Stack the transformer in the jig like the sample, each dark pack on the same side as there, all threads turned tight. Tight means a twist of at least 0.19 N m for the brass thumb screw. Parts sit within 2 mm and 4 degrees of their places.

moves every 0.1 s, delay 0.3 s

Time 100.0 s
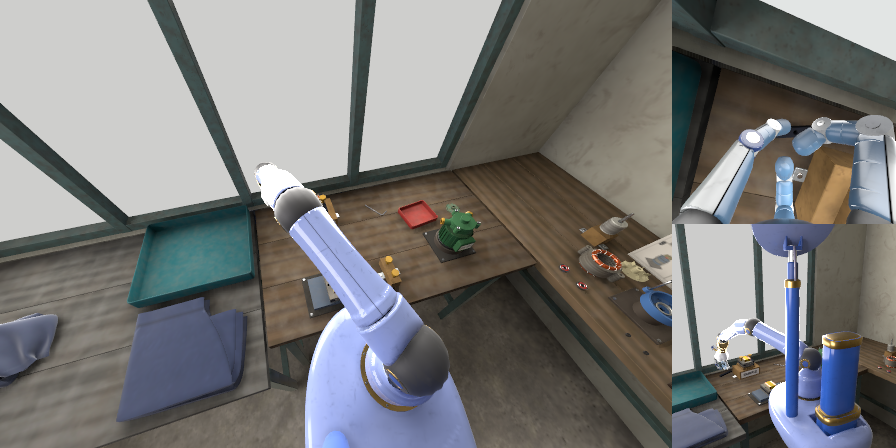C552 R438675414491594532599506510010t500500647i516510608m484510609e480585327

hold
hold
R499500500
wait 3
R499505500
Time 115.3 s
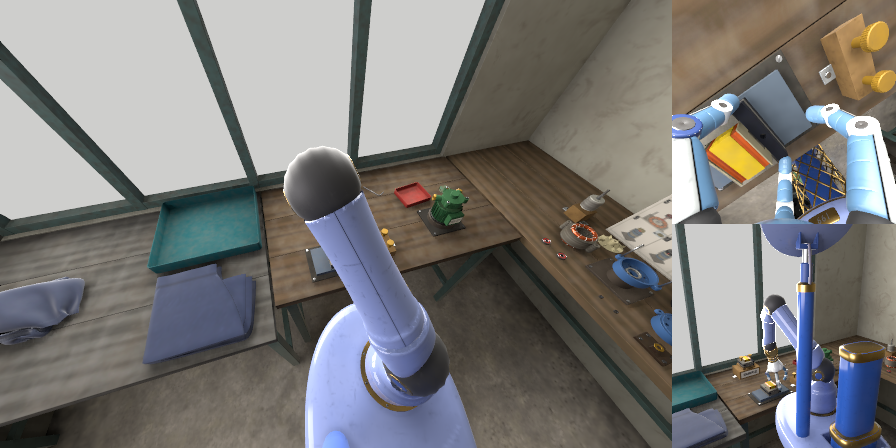C552 R516671362524597507568488427090t500437646i531518645m450531646e494548305

Rt500498500i503502500m498500500
Rt500498500i503502500m498501500
Rt500495500i512507501m492503500
Rt500492500i521512502m488505500
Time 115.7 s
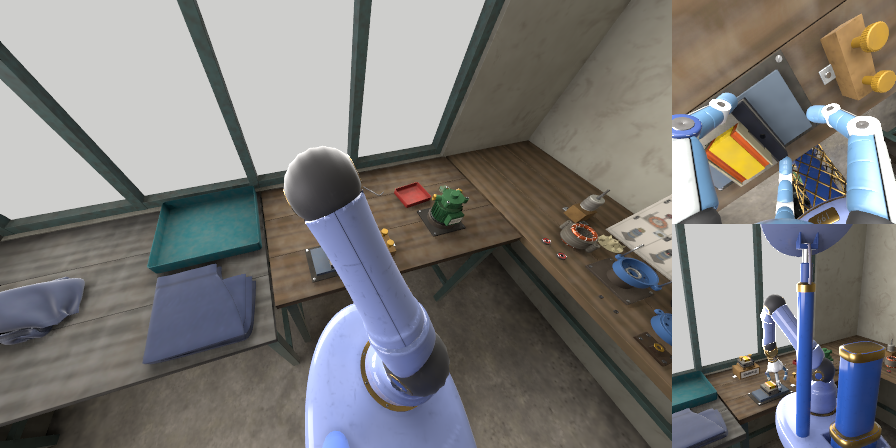C552 R516671362524597507568488427094t500434646i533519645m449533646e494548305

Rt500491500i525514501m488505500
Rt500496500m494502500
Rt500501501m499500500
Rt500504501i504502500m503498500
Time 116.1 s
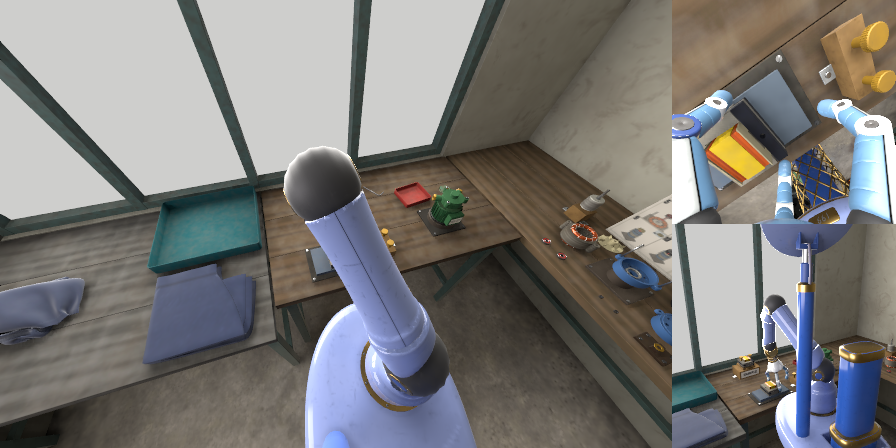C552 R516671362524597507568488427117t500428646i548528647m439536647e494548305

hold
hold
R500498500
R501494500
R502489500499497500500t500505500i495497500m504497500
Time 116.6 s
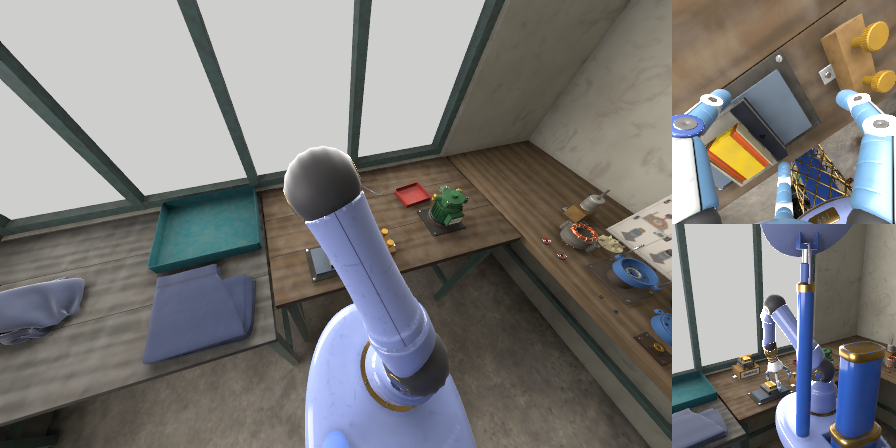C552 R516671362524597507568488427128t500428647i562536647m438536647e494548305

R503485500498492500500t500510500i491495500m509494500
R506482501497486501500t500510500i490494500m510494500
R509480501495479501500t500508500i490494500m510494500
R513483501493470501500t500505500i490494500m510494500
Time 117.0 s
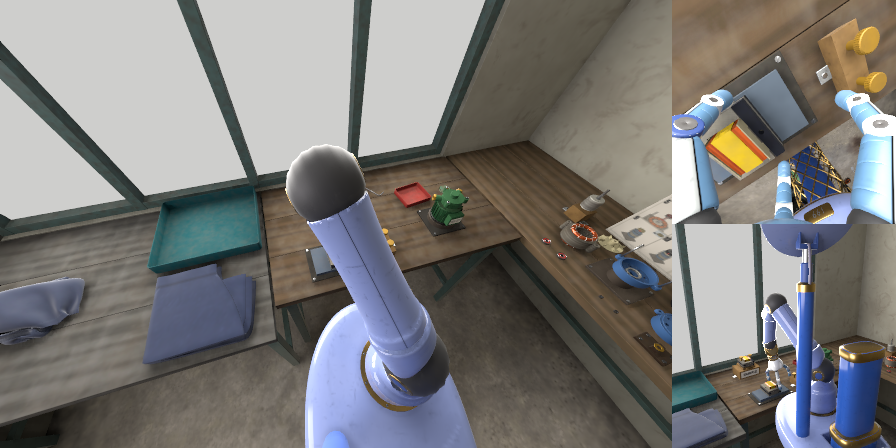C552 R517668362524597507570488430122t500431647i560534647m440535647e495547304

R515488502491463501500t500505500i490494500m510494500
R517493502491459501500t500506500i490494500m510494500
R518497502492458501500t500507500i490494500m510494500
R518499502492458501500t500508500i490494500m511494500
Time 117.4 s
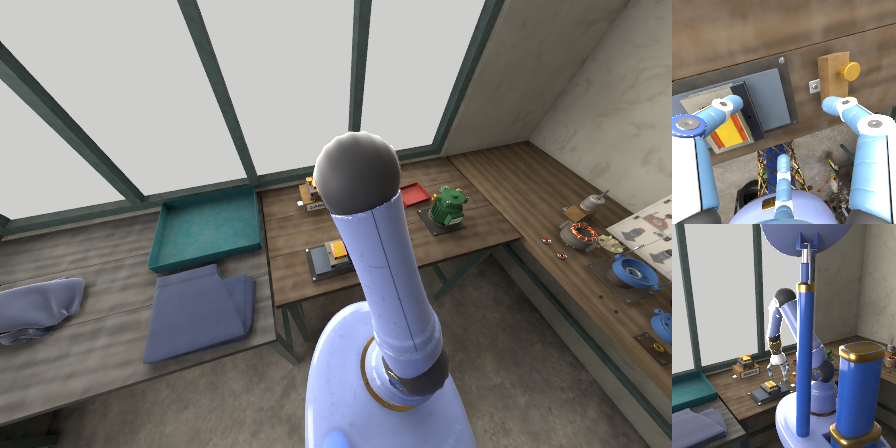C552 R521661362520598506590484460096t500441647i547527647m453527647e504541301

R518500502492457502500t500508500i489494500m511494500
R518500502493456502500t500510500i489494500m511494500
R518501502494456502500t500512500i491495500m506497500
R518501502495457503500t500512500i495497500m505497500
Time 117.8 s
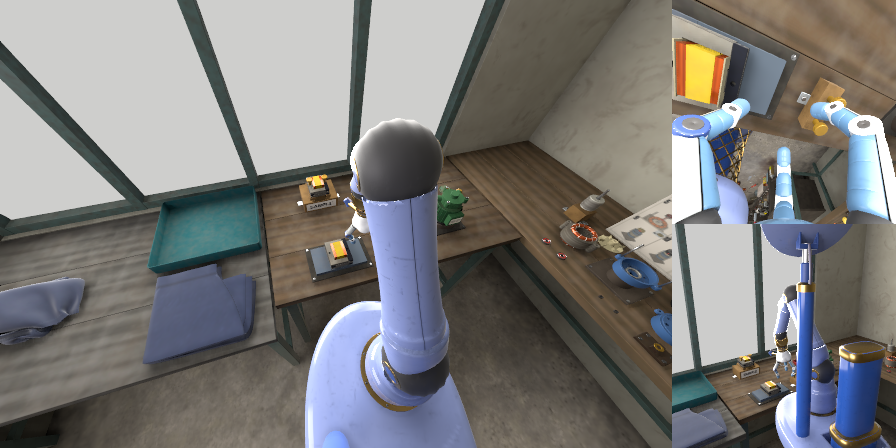C552 R528660363515599504596484523072t500450647i535520647m465520647e515539303

R518501502495457503500t500513500i497498500m503498500
R519500502495456503500t500503499i496498499m505497499
R518500502496456502500t500505498i492495497m509495497
R518501502497456503500t500501500i499500500m501500500
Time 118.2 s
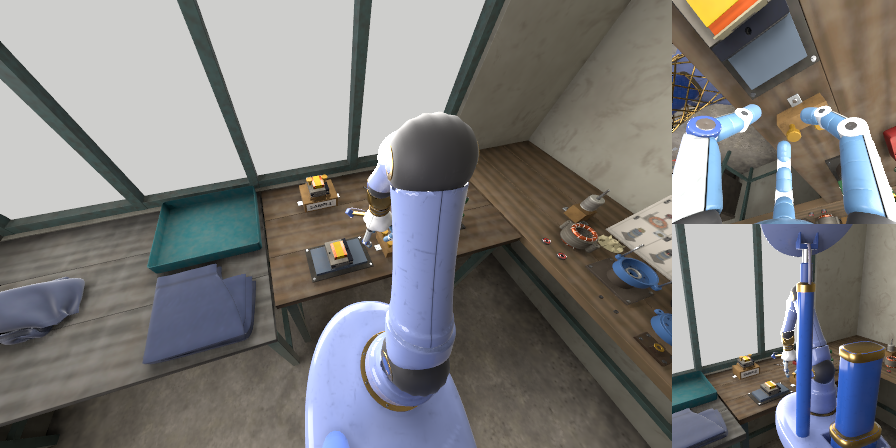C552 R536660363509600503563492577048t500464647i526515647m473515647e524538305

R517501501497457503500t500505499i497499499m502499499
R516501501498461503500t500500501i504502502m496502502
R513501501499468503500t500502500i503502501m497502501
R510500501500476502500
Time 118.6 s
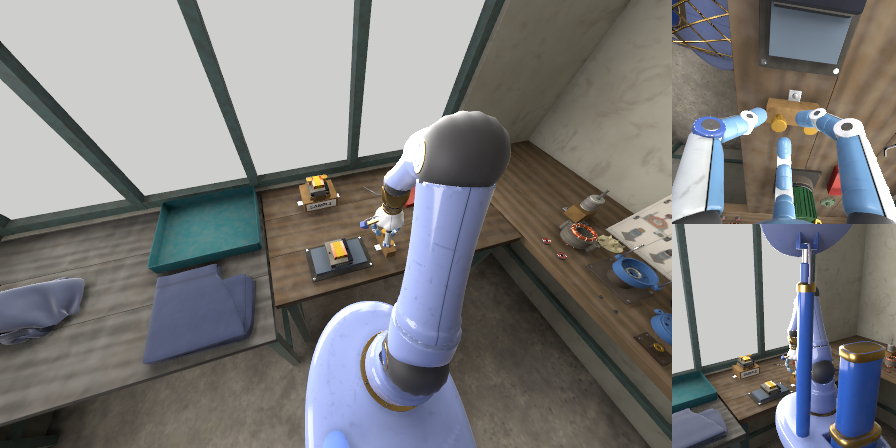C552 R543661364504600501505499600037t500469646i521512646m479512646e533539307

R506500501500484501500
R503500500500491500500i501500500
hold
hold
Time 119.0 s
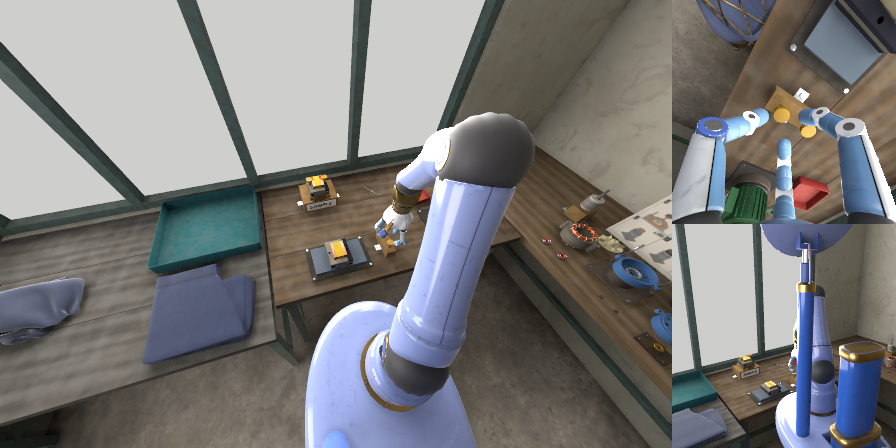C552 R548661364500600500465500594040t500471646i524514647m476514647e540539307

hold
R501504500
R502509500
R502513500
R502514500
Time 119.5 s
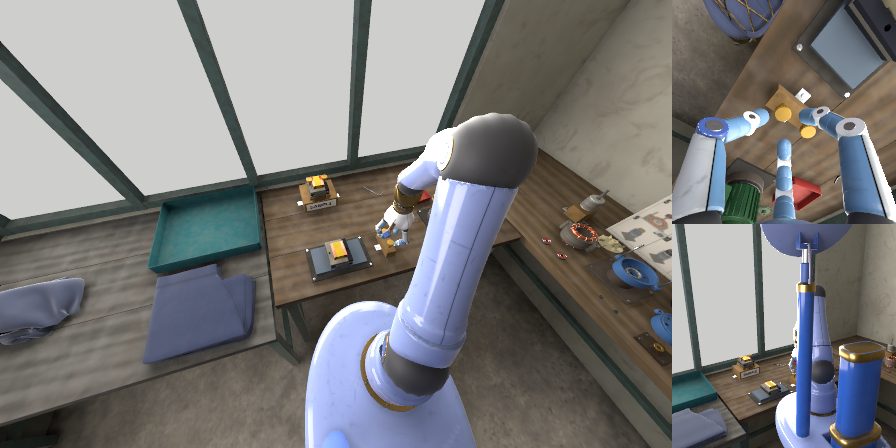C552 R549661364500600500458500591041t500472646i525514647m476514647e541539308

R501513500
R500511500
R500508500
R500505500
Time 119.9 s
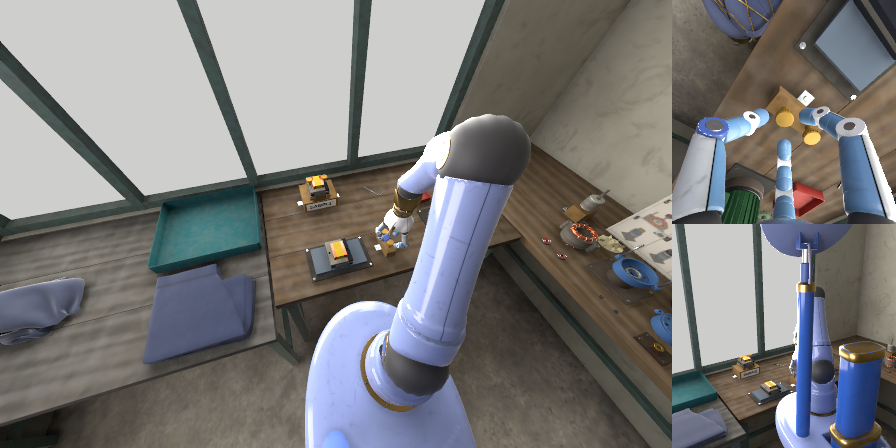C552 R550666364500600500458500591041t500472646i525514647m476514647e542541311

hold
R500501500
Rt500502500i497499500m502498500
Rt500504500i495498500m504497500
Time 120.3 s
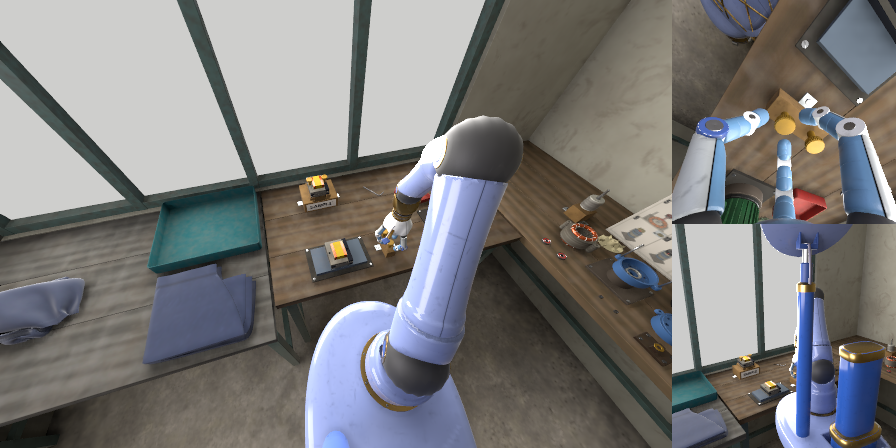C552 R550670364500600500458500591041t500472646i525514647m476514647e543543313

Ri495497500m504497500
Rt500504500i496497500m505498500
Rt500504500i496497500m505498500
Rt500504500i495497500m505497500
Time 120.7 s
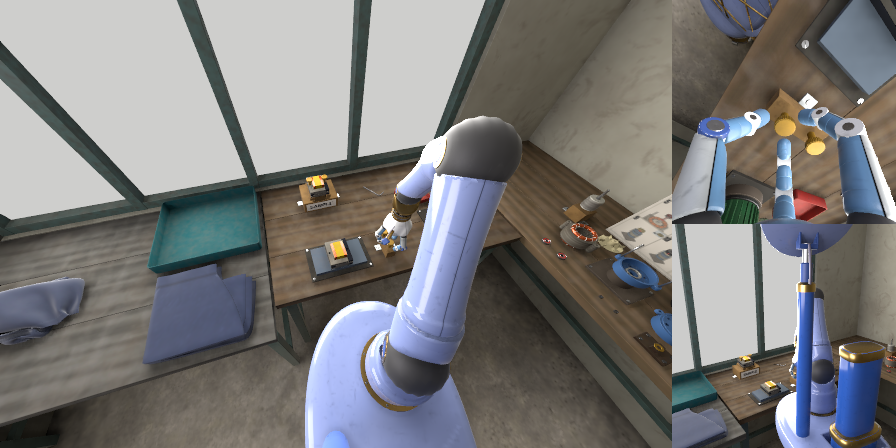C552 R550670364500600500458500591037t500474646i522513647m477513647e543543313

Rt500504501i495497500m505497500
Rt500504501i495497500m505497500
Rt500505500i500500499m500500499
Rt500503498i494497497m505497497
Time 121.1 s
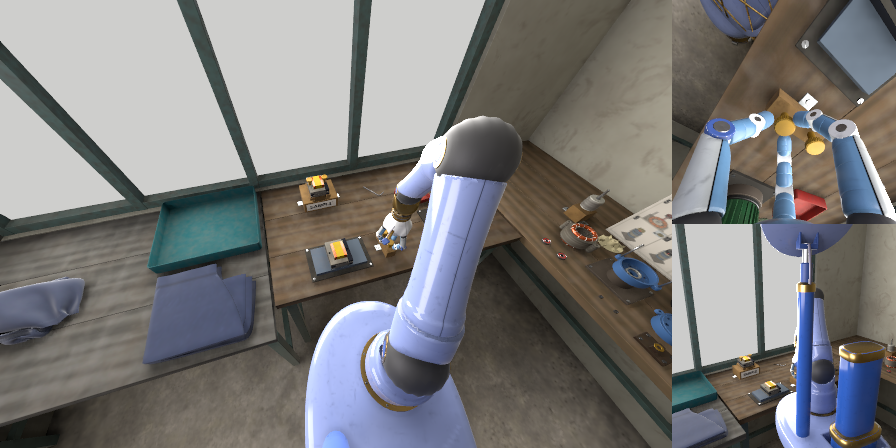C552 R550670364500600500458500591025t500479646i518510647m483510647e543543313

Rt500509496i486493493m513492493
Rt500514492i479488488m521488488
R500499500t500516492i478488487m522488487
R500497500
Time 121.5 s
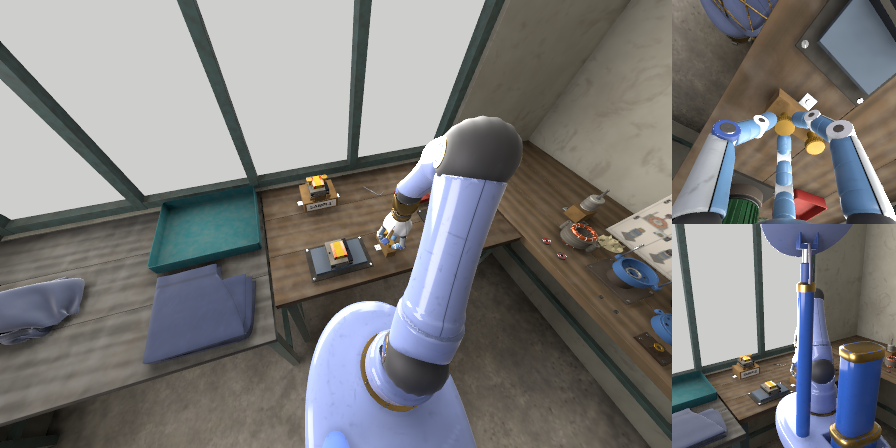C552 R550670364500600500458500591022t500482647i517509647m483510647e543543313

R500494500
R500490499
R500485499
R500480500
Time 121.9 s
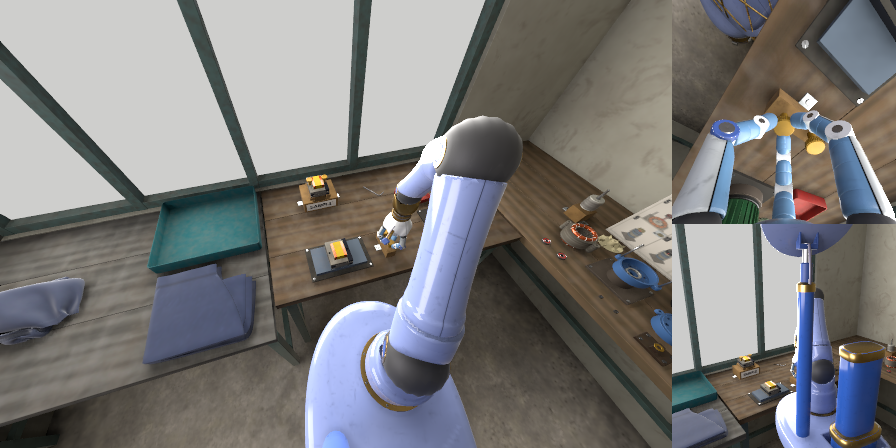C552 R550670364500600500458500591019t500483646i515508646m484508646e543543313

R500478500499500500500
R500480500
R500484500
R500491501m522490487
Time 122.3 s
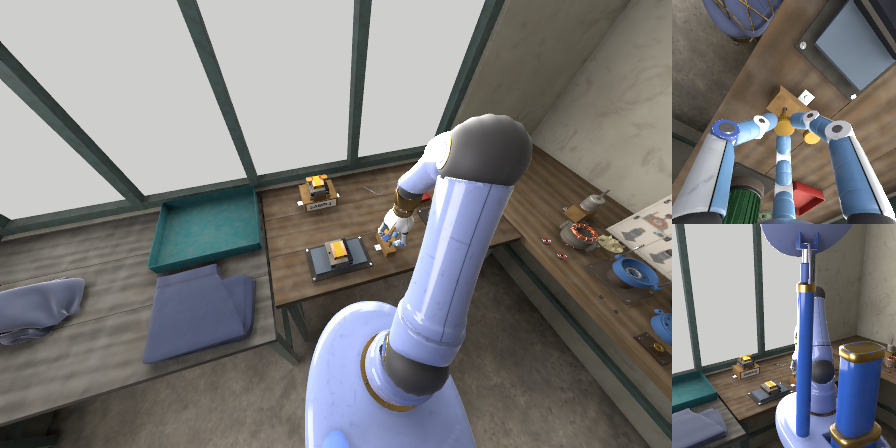C552 R550664364500600500458500591019t500483646i515508646m484508646e542540309

R500497500
hold
hold
R498499500500496500500
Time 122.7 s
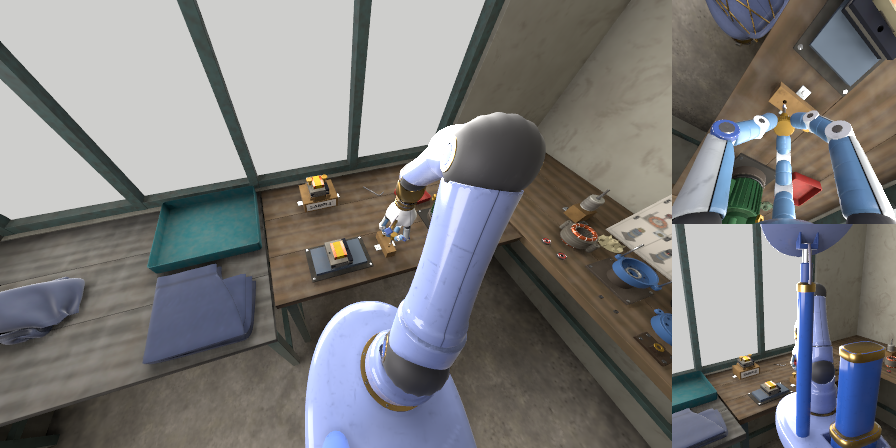C552 R550657364500600500458500591019t500483646i515508646m484508646e541538305

R495498499500491500500
R490496498500483500500
R485495497500475500500
R480494497500467500500
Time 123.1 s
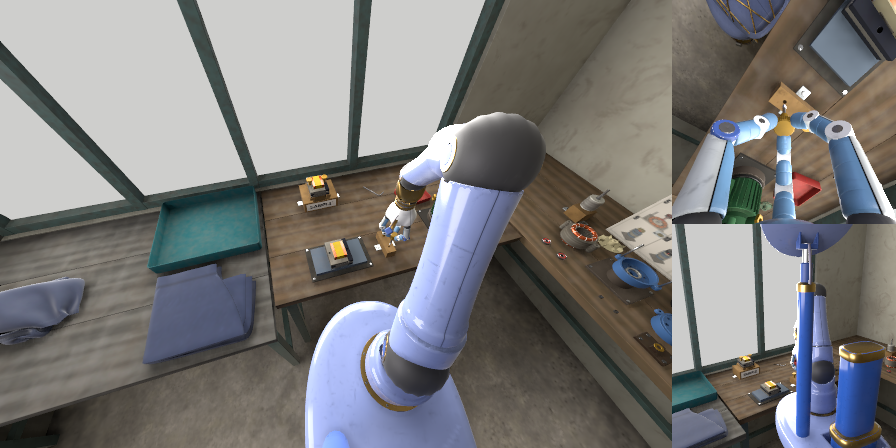C552 R549657364500600499456501590019t500483646i515508646m485509646e541538305

R476493496500461500500
R473493495500457501500
R472493495500455500500
R472494496500454500500
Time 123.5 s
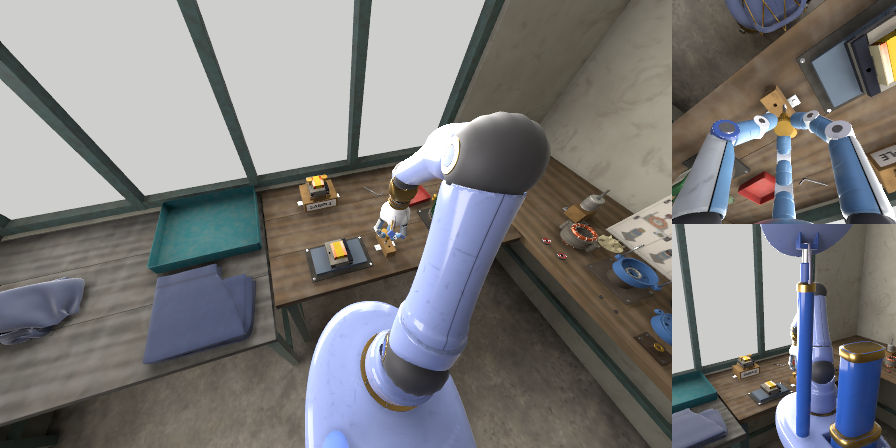C552 R543655363500600500428501569019t500483646i515508646m485509646e540537303

R473495496500454500500
R473495495500454501500
R473495495500455500500
R472496495500455500500
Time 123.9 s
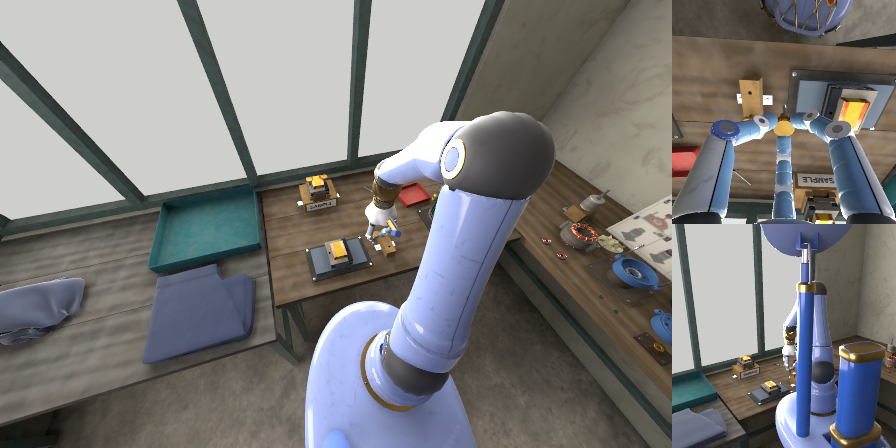C552 R531652361501600500401501511019t500483646i515508646m485509646e539536301

R472496496500455500500
R473497496500455500500
R473497495500455500500
R473498495500454500500i478489487m522491487e503503506
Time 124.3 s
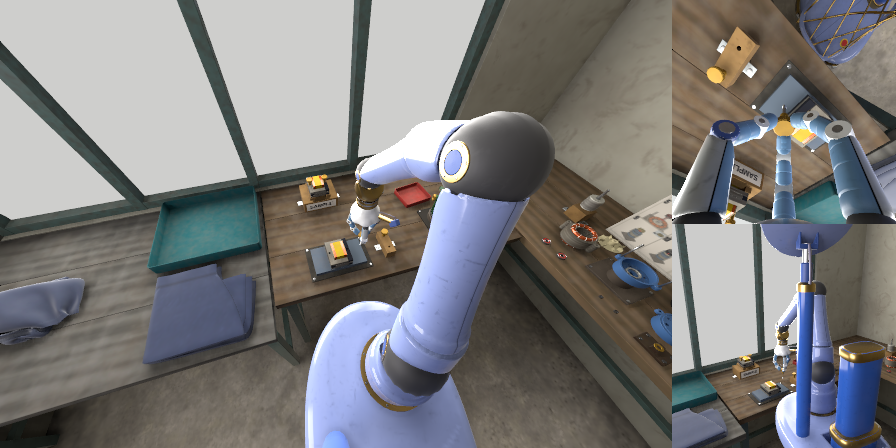C552 R520651360501600500416501446019t500483646i515508646m485509646e538535300

R472499495500454500500
R473500496500456501500
R474501496500458501500
R478504497500463500500
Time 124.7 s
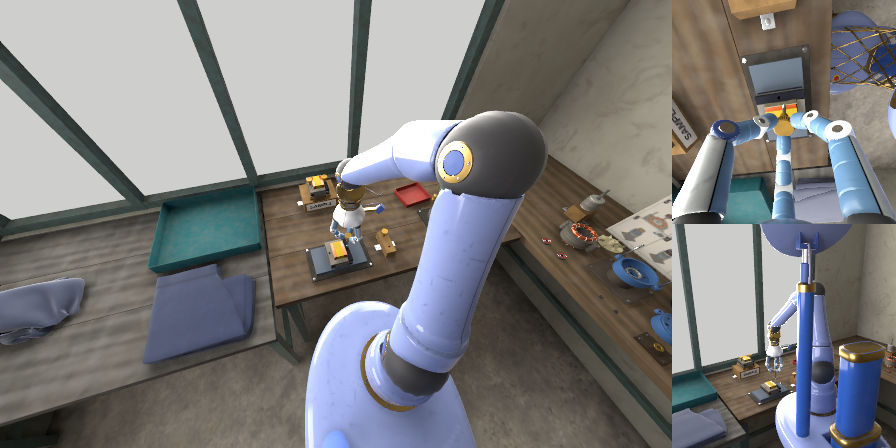C552 R508649358502600500469501405019t500483646i515508646m485509646e538536302

R482508497500470500500
R488510498500479500500
R492509498500487500500
R496508499500494500500
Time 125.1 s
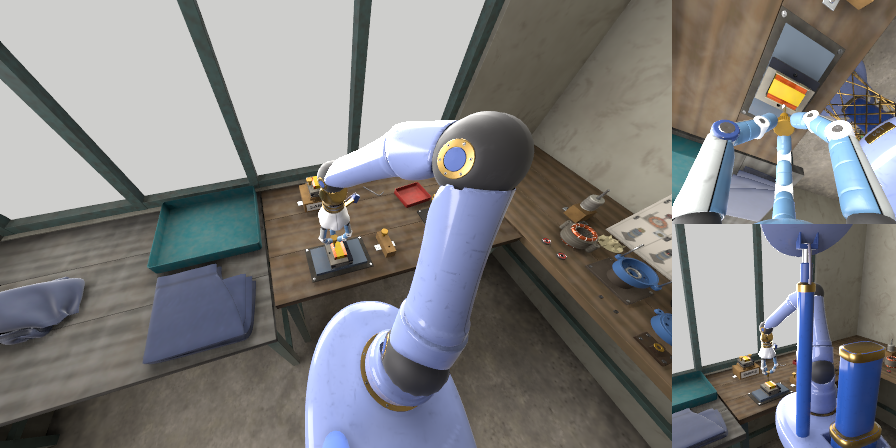C552 R497650357501600501529500404019t500483646i515508647m485509646e538538306

R499506500500498501500
hold
R501501500
R500500500
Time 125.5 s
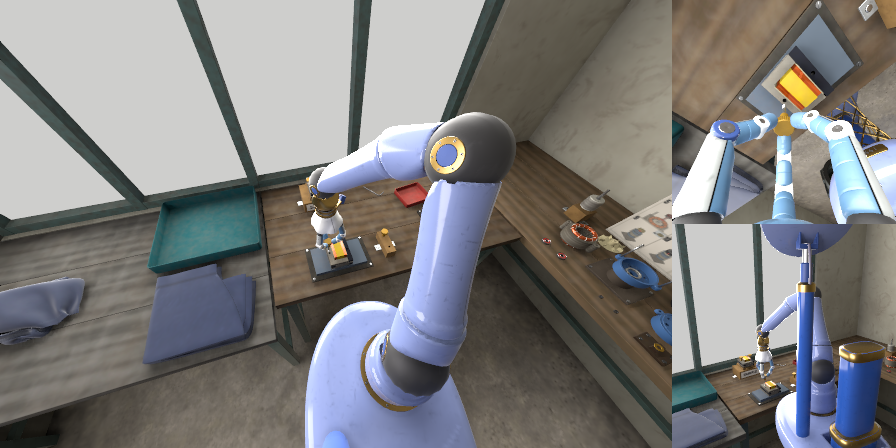C552 R493654356502600501550500413019t500483646i515508647m485509646e538541311

hold
R500500500
R501501500500500499500
R501502501
R501503501
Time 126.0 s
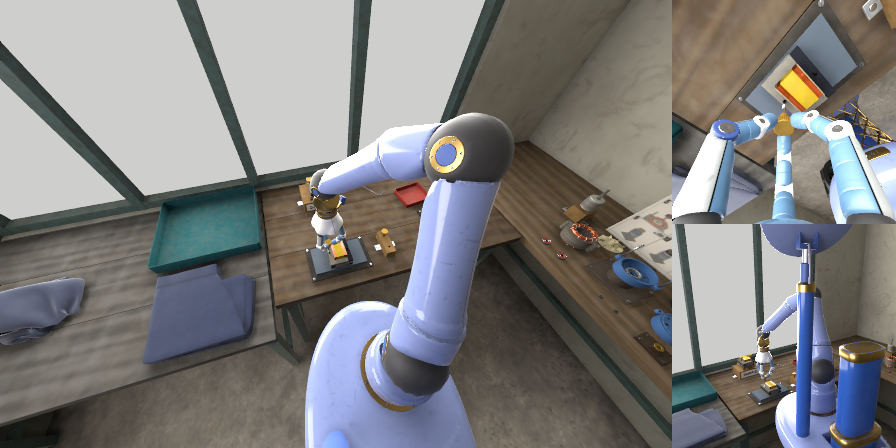C552 R493655356501600501550500413019t500483646i515508647m485509646e538541311

R501504501
R501504501
R500503500i478490487m522490488
R500503500
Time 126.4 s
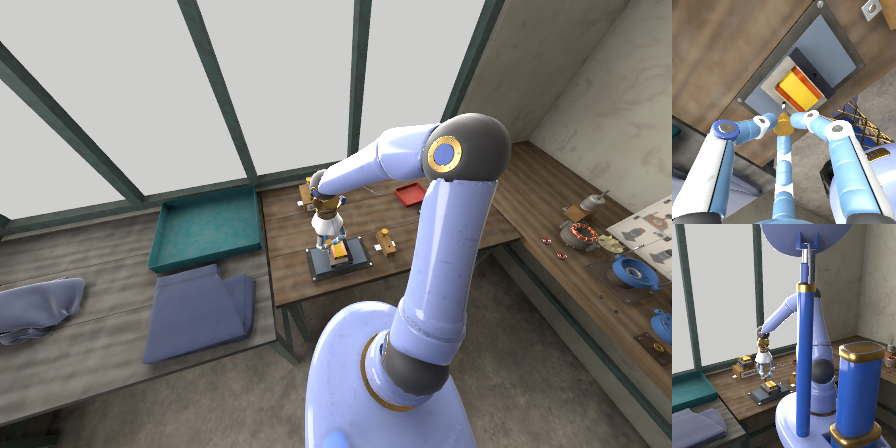C552 R493656356501600501550500413019t500483646i515508647m485509646e538542312

R500504500
R500504500
R500503500
hold
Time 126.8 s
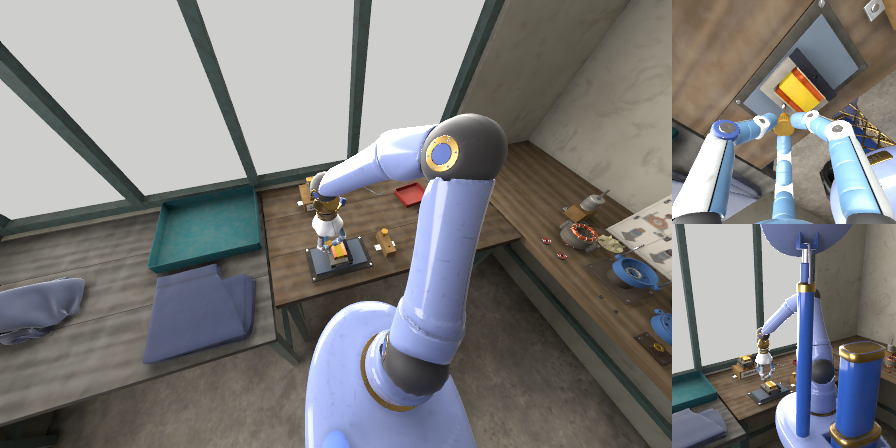C552 R493658356502600501550500413019t500483646i515509647m485509646e538543313

hold
hold
R500501500
R501504500
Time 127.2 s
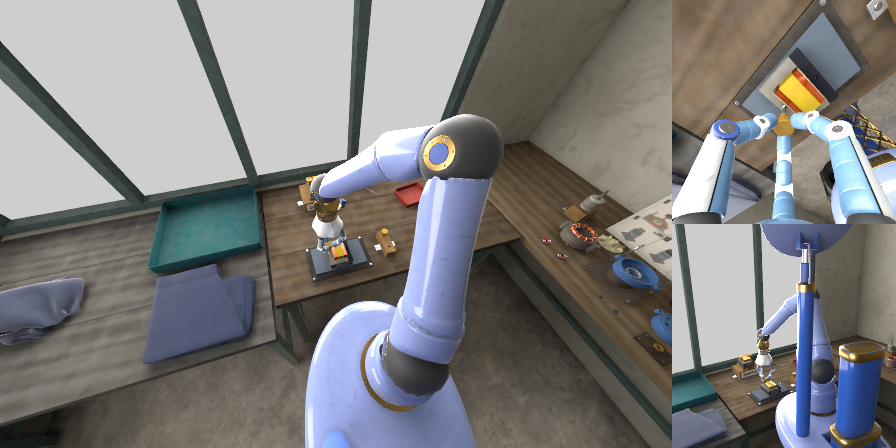C552 R493660356502600501550500413019t500483646i515509647m485509646e538543314

R501506500
R501507500
R500508499
R500508500
R500507500
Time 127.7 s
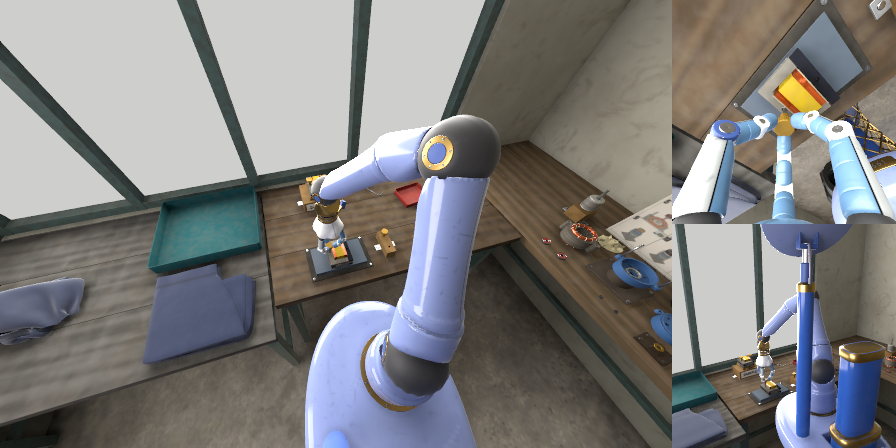C552 R494661356502600501550500413019t500483646i515509647m485509646e538544315

R500505500
R501503500
R501502500
R500501500
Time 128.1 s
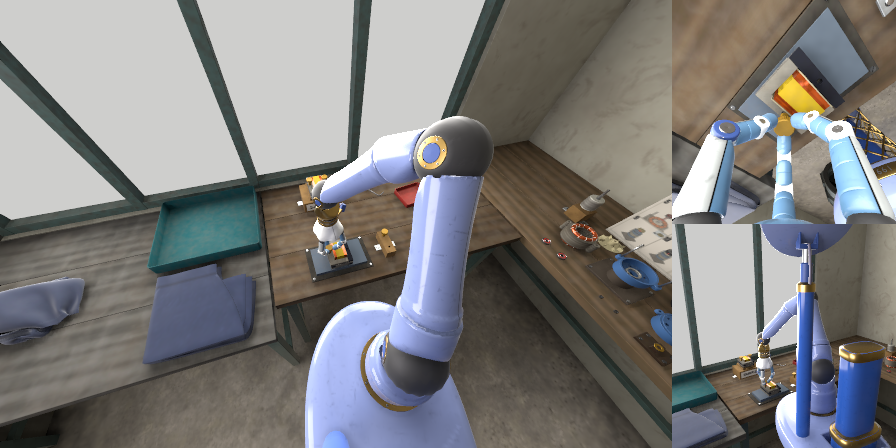C552 R494665356502600501550500413019t500483646i515509647m485509646e537545317

hold
hold
R500500500501517501500t500514493i478490487m523491488
R500500500501536501500
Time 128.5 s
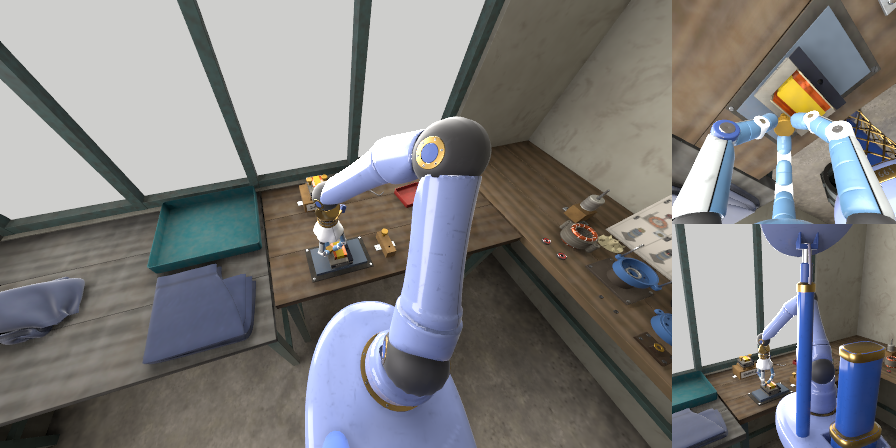C552 R494666356502600501550500413019t500483646i515509647m485509647e537546318

R500500500500549500500
R500500500500555500500
R500500500500557500500
R500500500500558500500
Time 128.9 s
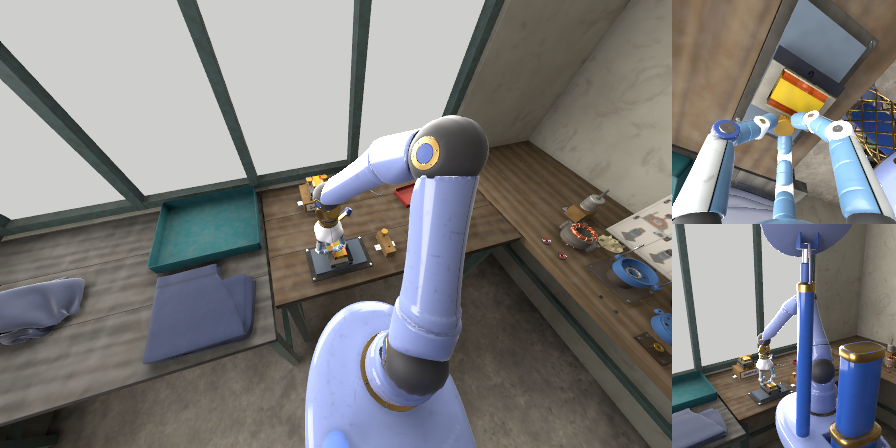C552 R494666356501600501518501402019t500483646i515509647m485510647e535545317

R500500500500558501500
R500500500500558501500
R499500500500558500500
R499501500500557500500
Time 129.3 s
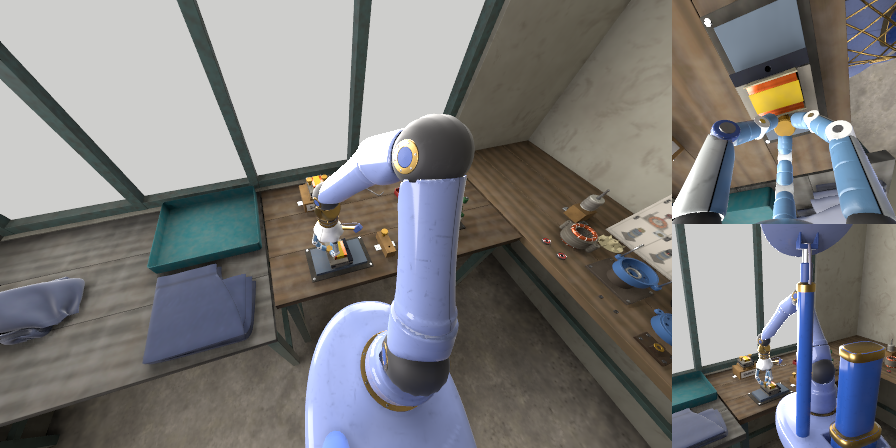C552 R494666356501600500439501421019t500484646i516509647m486510646e529543314

R499501500500558500500i476491487m521489488
R499501500500558500500
R499501500500558500500
R499501500500558500500
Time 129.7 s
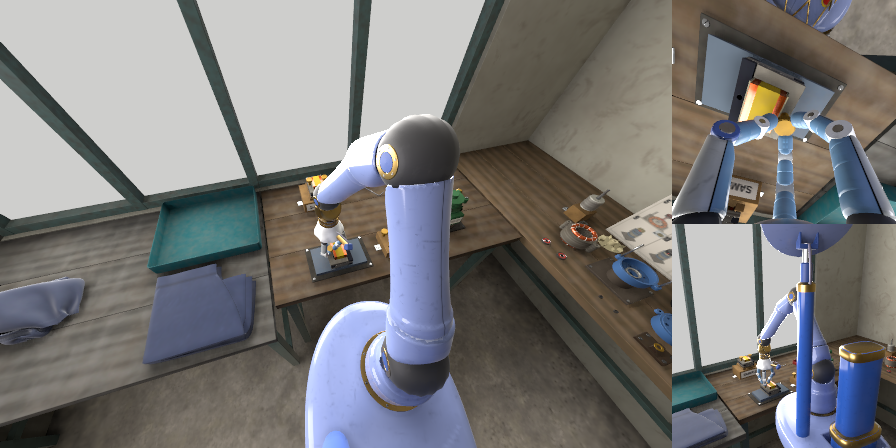C552 R494666356501600501400501494019t500483646i516508647m486510646e523541311

R499501500500558501500
R499501500500558501500
R499501500500557500500
R499501501499557500500i476492487
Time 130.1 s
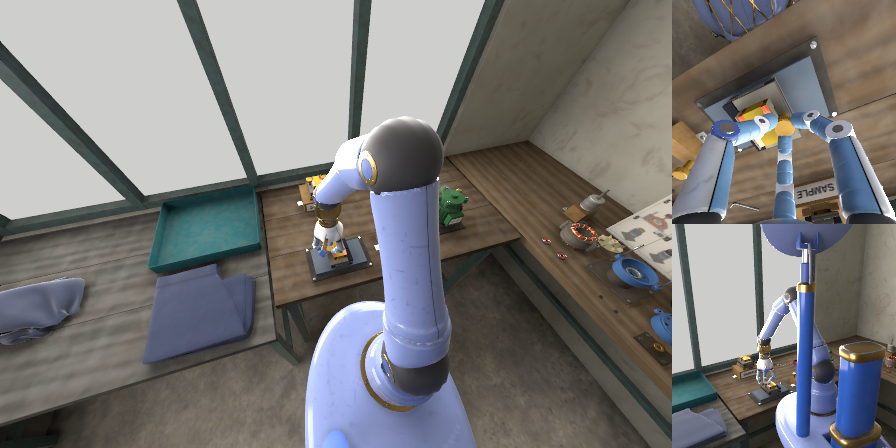C552 R494666356501600500430500572019t500483646i516508647m486510646e517541308

R499501501500558500500
R500501500500558500500
R500501500500558500500
R500502500500557500500
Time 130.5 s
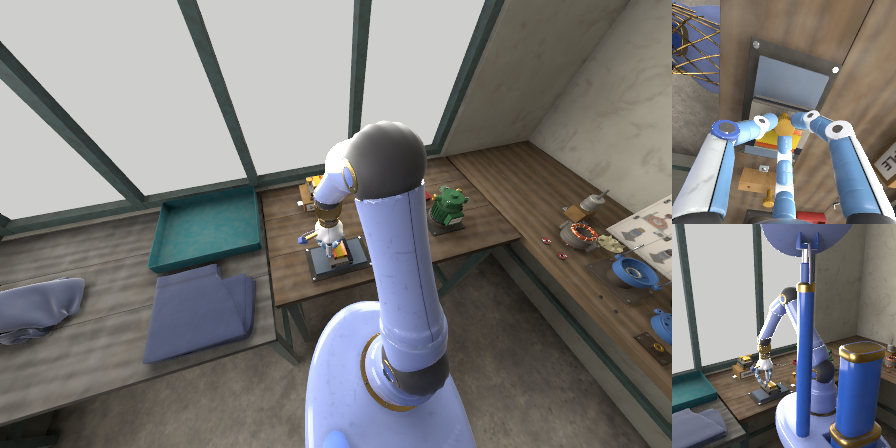C552 R494666356500600500508500600019t500483646i515509647m485509647e512541306

R500502500500558500500
R500502500500558500500
R500502500500558500500
R500502500500558500500
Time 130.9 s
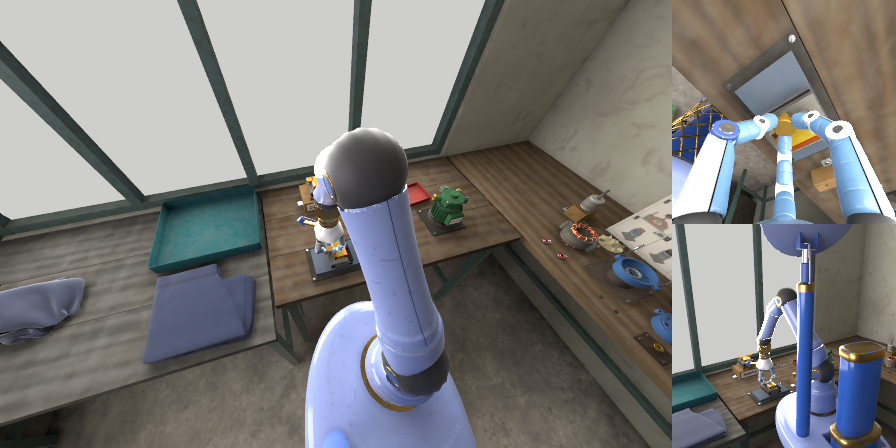C552 R494666356501600501580499560019t500483646i515509647m485509647e506541304

R500502500500558500500e480506493
R500502500500558500500
R500502500500558499500
R501502500499557500500t500510495i482493491m517492491
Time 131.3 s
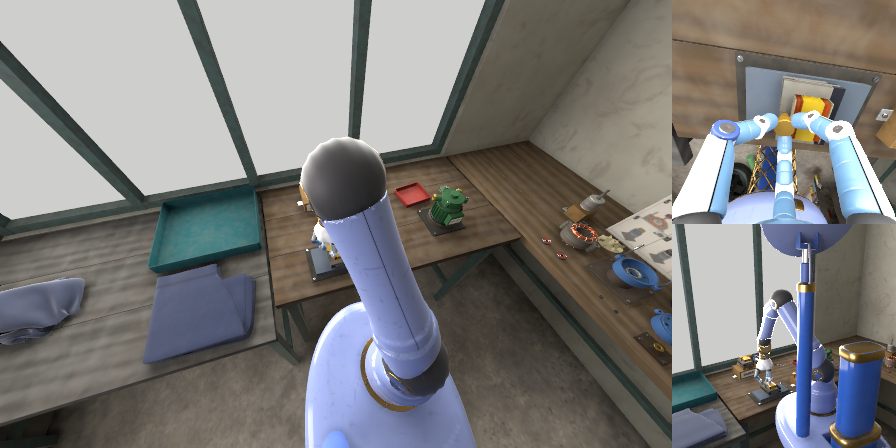C552 R494666356500600501599500489019t500483646i515509647m485510647e500543301

R501502500499552500500t500504499i493498498m506497498
R501502499500543500500t500499500i501500500m499500500
R500503499500526499500t500499500i501501500
Rt500498500i501501500m499501500
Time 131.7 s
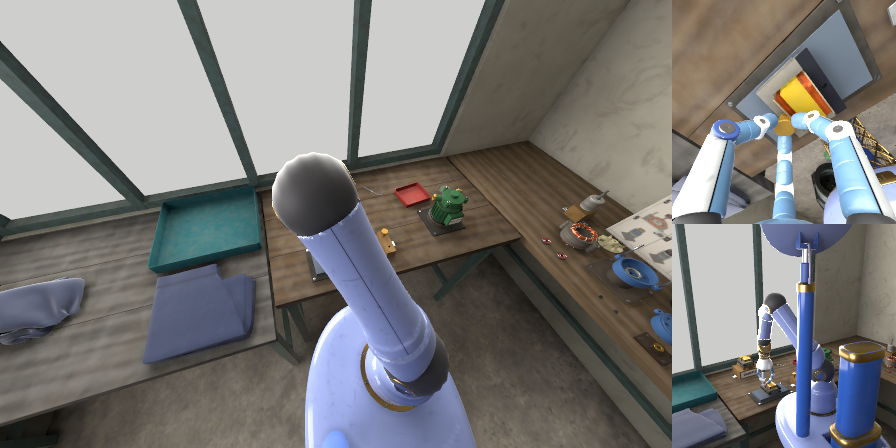C552 R494665356500600500549500413019t500483646i515509647m485510647e492545298

Rt500498500i501501500m498501500
Rt500494500i505503500m494503500
Rt500493500i506503499m494503500
R501500500500500500500t500495500
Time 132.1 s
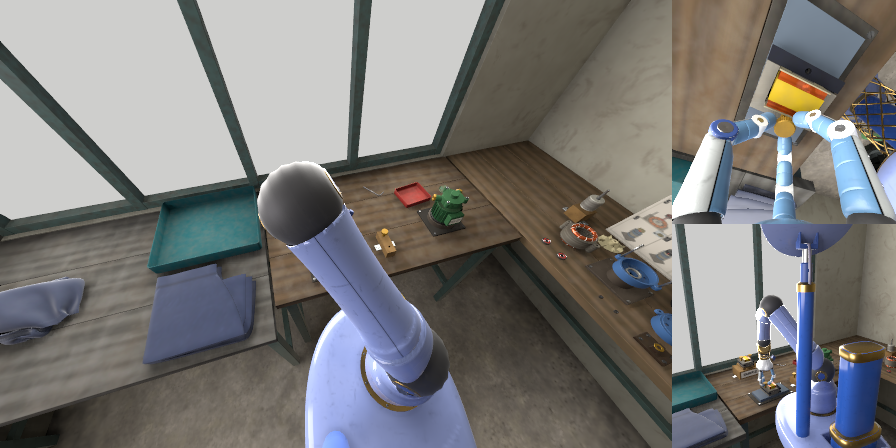C552 R494666356501600501520500402024t500481646i518511647m483511647e488547297

Ri502501499
Ri501500500
Rm499499499
hold
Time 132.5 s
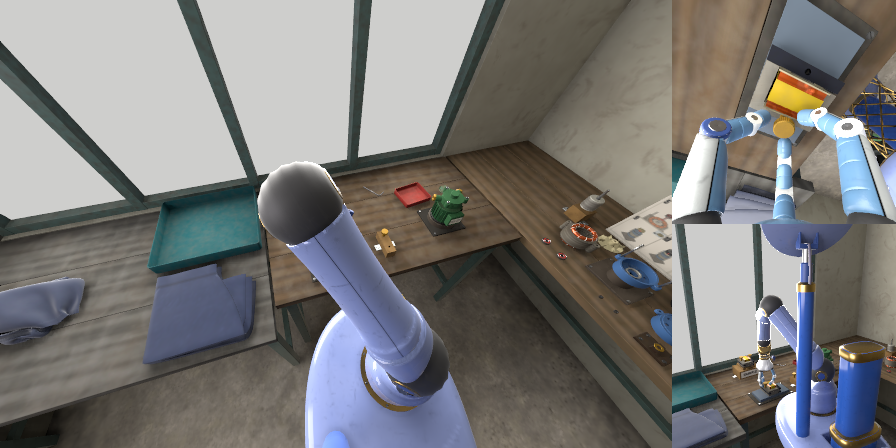C552 R494666356501600501520500402036t500474646i523513646m478514647e488547297

hold
R500499500500482500500
R500499500500463499500
R500499501500451499500
R500499501500445500500
R500499500499442500500
R500500500499442500500
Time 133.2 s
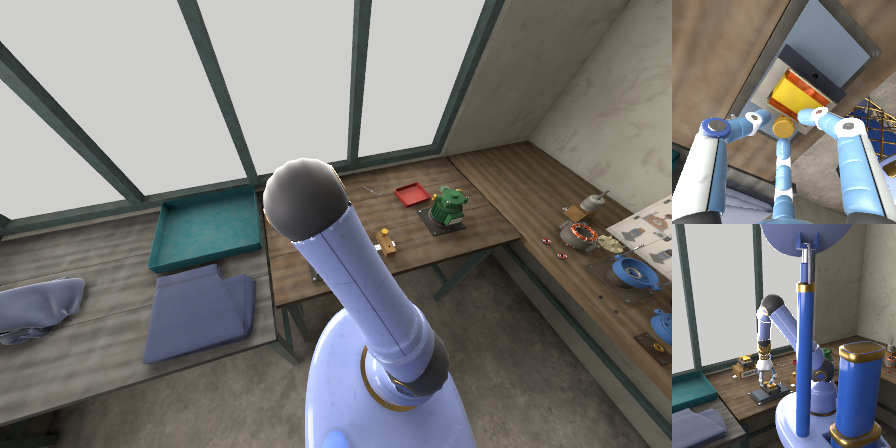C552 R494666356502600501544500410037t500474646i523513646m477513646e490546297

R500500500500442501500
R500499500500442501500
R500499500500443500500
R500500500499442500500
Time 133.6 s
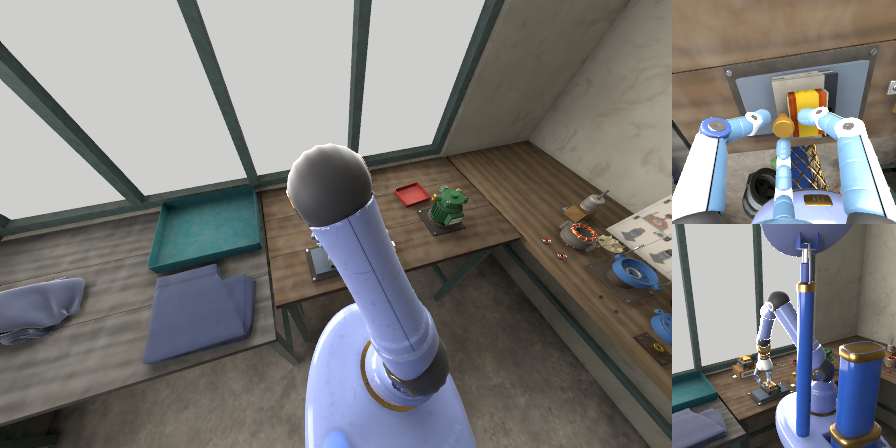C552 R494666356502600500596498473037t500474646i523513646m477513646e497544300

R500500500499442500500
R501500500500442500500
R500500500500442500500
R500500500499442500500
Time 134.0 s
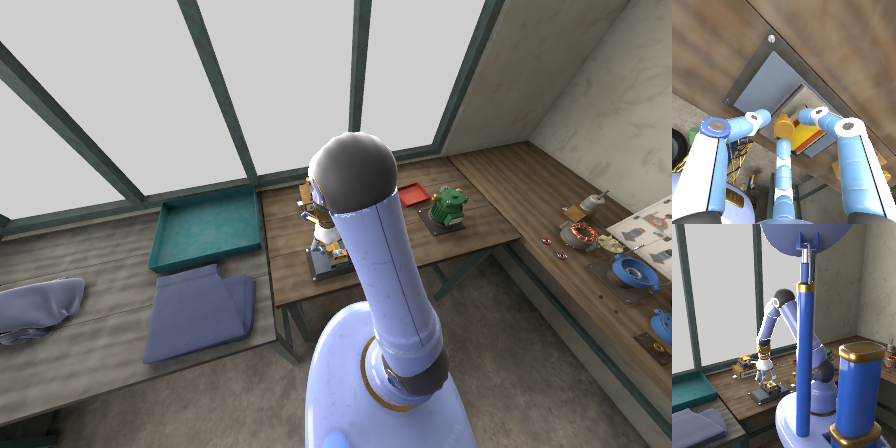C552 R494666356502600501583498555037t500474646i523513646m477513646e504542303

R500499500499442500500
R500499500499442500500
R500500500499442500500
R501501500500442500500
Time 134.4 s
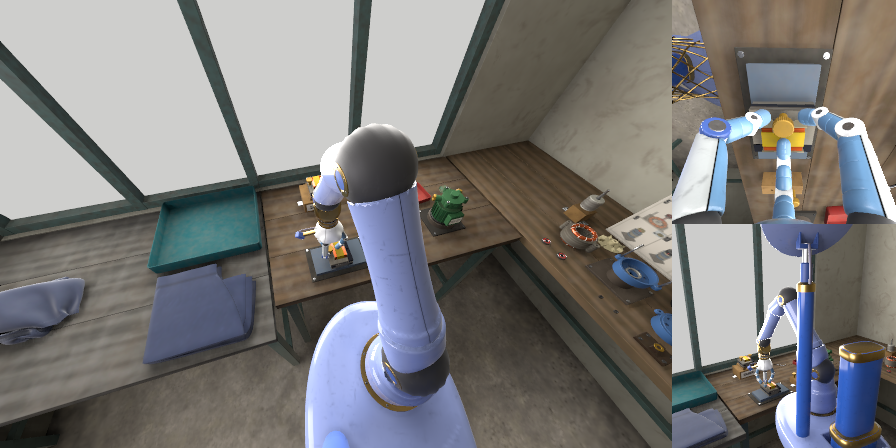C552 R494666356501600501513499599037t500474646i523513646m477513646e510541306

R500500500500442500500
R500499500499442500500
R500500500499441500500
R500500500500442500500
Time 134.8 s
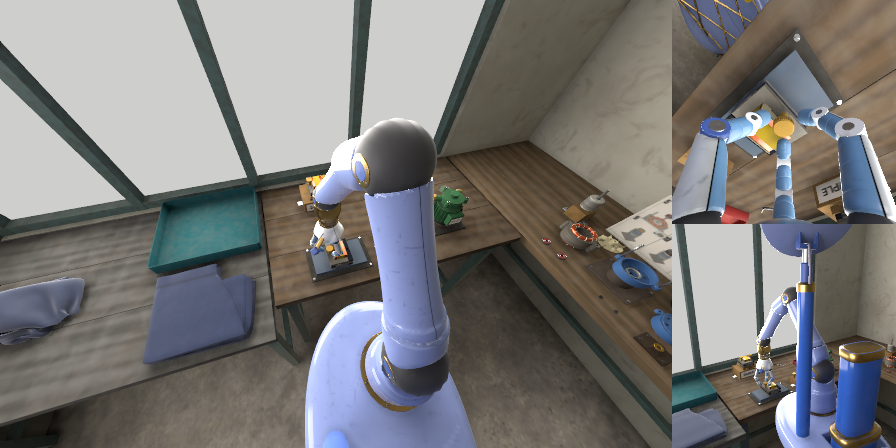C552 R494666356501600501433500574037t500474646i523513646m477513646e516541308

R500500500500442500500
R500500500500442500500
R500500500500442500500
R500500500500442500500t500502500i498499500m502500500
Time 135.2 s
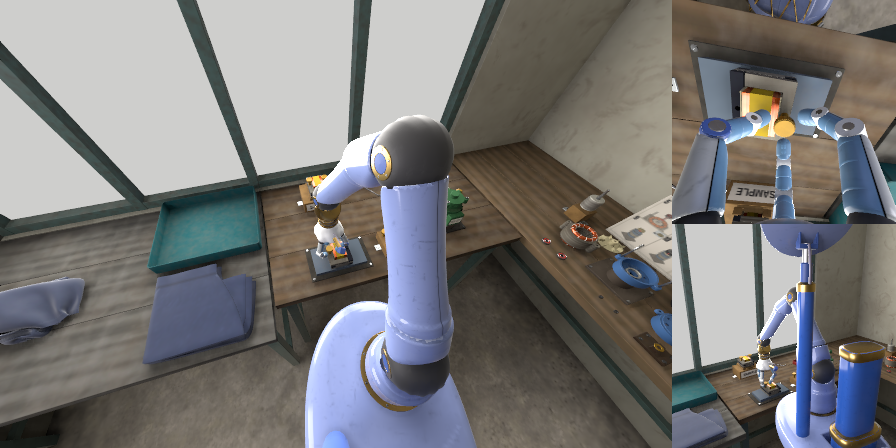C552 R494666356501600500400501498037t500474646i523513646m477513646e522542311

R501500500499441500500t500504500i496498500m504499500
R501500500499442500500t500504500i496498500
R500500500500442500500t500504500i496498500m503498500
R500500500500443500500t500504500i496498500m503498500
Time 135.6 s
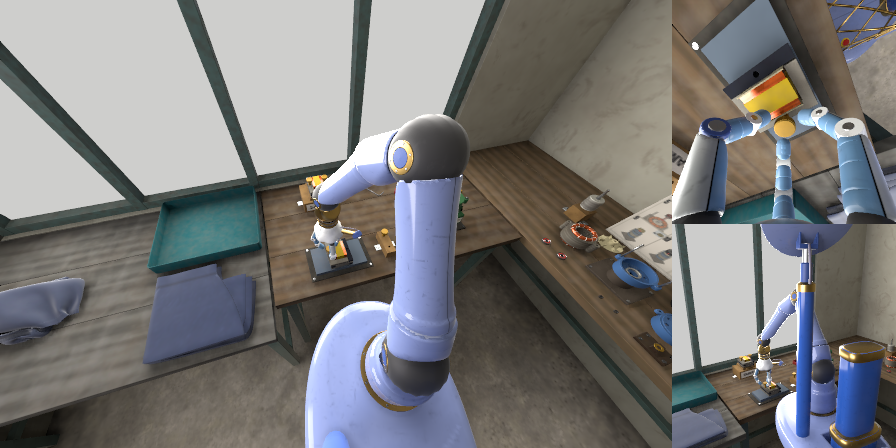C552 R494667356501600500436501423036t500474646i523513646m477513646e528543314

R500500500500448500500t500504500i496498500m503498500e513505505
R500500500500456500500t500504500i496498500m503498500
R500500500500474500500t500504500i496497500m499500500
R500500500500494501500t500501500i499499500m501500500
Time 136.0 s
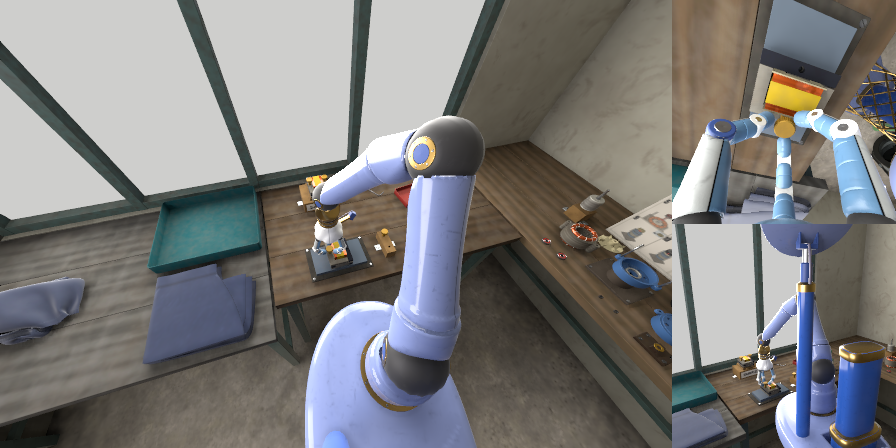C552 R494667356501600500506500400028t500479646i519511647m481511646e535546318

R500500500500517501500t500506497i492494495m509496496
R500500499500535500500t500512494i485490490m517491491
R500500499500548500500t500514493i482490489m518489490
R500499500500555500500t500515492i480490488m518488489
